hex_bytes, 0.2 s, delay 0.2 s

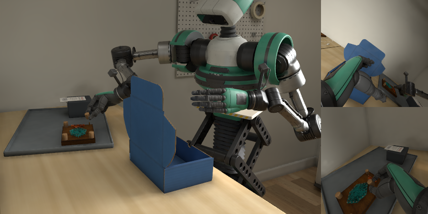R -271 349 1156, -56 73 -38, -62 -7 78, 4, tips 16 32 124, 17 58 125, 7 45 63, -10 43 56, -22 41 51. L 138 219 962, -86 15 49, 51 22 83, 96, tips 15 12 123, 21 -106 124, 4 -106 125, -13 -107 122, -28 -104 102. Base. Camera 430, 0 26 97, 100 -1 0

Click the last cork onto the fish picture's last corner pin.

7B77F28407D78BA883FFF800800800800800800800800800800800800800800800800800800800800800000800800800800800800800800800800800800800800800800800800
